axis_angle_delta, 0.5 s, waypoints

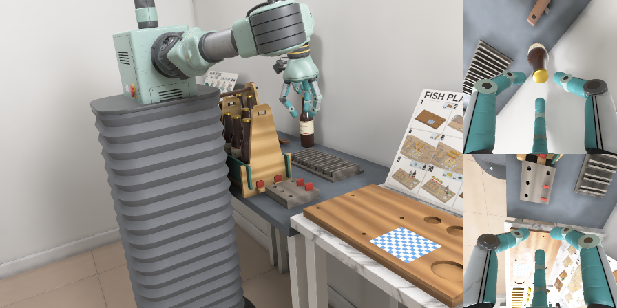R 328 -359 295, 7 3 -100, 94 -35 6, 38, tips 0 -27 147, 23 13 146, -23 14 147. L 672 105 258, 8 0 -100, 37 93 3, 49, tips 0 32 147, 28 -16 146, -28 -16 147. Base. Camera -294 -1220 538, 39 87 -31, 89 -44 -11

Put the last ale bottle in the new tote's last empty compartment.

right position: 0.0 0.0 0.0; rotation: -1.00 -0.04 -0.01 0.1; gripper: 3.8; thumb: 0.0 0.0 0.0; index: 0.0 0.0 0.0; middle: 0.0 0.0 0.0
left position: 0.1 0.3 -4.3; rotation: -0.11 -0.16 0.98 1.7; gripper: 4.8; thumb: 0.0 0.0 0.0; index: 0.0 0.0 0.0; middle: 0.0 0.0 -0.1
base: 0.0 0.0 0.0
